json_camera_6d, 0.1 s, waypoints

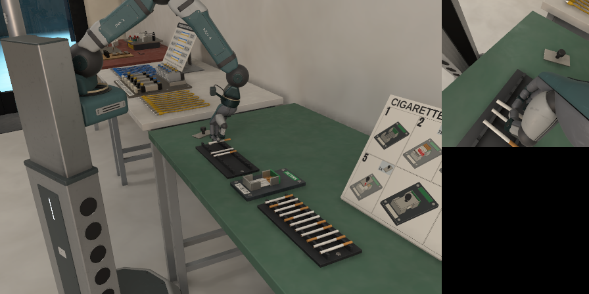R -11 -12 1451, -1 98 -20, -43 18 89, 0, tips 17 37 106, 19 53 108, 7 44 69. Base. Camera 590, -6 -92 -38
{"arm": {"position": [-0.011, -0.012, 1.451], "rotation": [-0.904, -0.098, -0.417, -0.428, 0.176, 0.887], "gripper": 0.000, "thumb": [0.017, 0.037, 0.106], "index": [0.019, 0.053, 0.108], "middle": [0.007, 0.044, 0.069]}, "base": [0.000, 0.000, 0.000]}

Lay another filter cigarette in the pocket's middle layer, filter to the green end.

{"arm": {"position": [0.010, -0.002, 1.408], "rotation": [-0.901, -0.098, -0.422, -0.433, 0.178, 0.884], "gripper": 0.000, "thumb": [0.018, 0.039, 0.105], "index": [0.019, 0.051, 0.107], "middle": [0.007, 0.043, 0.068]}, "base": [0.000, 0.000, 0.000]}
